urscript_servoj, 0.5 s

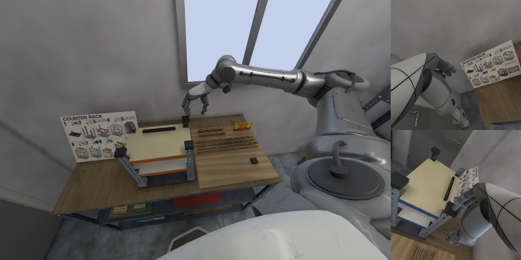R joints 57 75 -50 121 99 -56 -13, 576 -220 1199, 0 3 -100, 36 93 3, 51, tips 13 17 134, 25 84 135, 7 84 136, -11 85 132. L joints 44 95 -8 120 90 -87 42, 537 442 1433, 0 0 -100, -100 0 0, 104, tips 9 10 133, 25 -112 135, 7 -113 135, -11 -113 131. Torso joints 899. Base. Head -23 47. Camera 130 -29 1597, 63 -27 -73, -39 -92 0
servoj([0.9960, 1.3007, -0.8659, 2.1133, 1.7256, -0.9772, -0.2247]) # right
rq_move(131) # right
set_thumb([0.013, 0.017, 0.134]) # right
set_index([0.025, 0.084, 0.135]) # right
set_middle([0.007, 0.084, 0.136]) # right
set_ring([-0.011, 0.085, 0.132]) # right
servoj([0.7663, 1.6663, -0.1406, 2.0995, 1.5784, -1.5127, 0.7325]) # left
rq_move(0) # left
set_thumb([0.009, 0.010, 0.133]) # left
set_index([0.025, -0.112, 0.135]) # left
set_middle([0.007, -0.113, 0.135]) # left
set_ring([-0.011, -0.113, 0.131]) # left
set_torso([0.899])
set_base([0.000, 0.000, 0.0000])
set_head([-0.3975, 0.8187])

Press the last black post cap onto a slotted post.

servoj([0.6917, 1.5762, -0.8723, 2.2589, 1.4575, -0.6879, 0.0619]) # right
rq_move(132) # right
set_middle([0.007, 0.084, 0.135]) # right
servoj([0.7605, 1.6655, -0.1416, 2.1018, 1.5738, -1.5084, 0.7333]) # left
set_torso([0.901])
set_base([0.000, 0.000, 0.0004])
set_head([-0.4000, 0.8197])
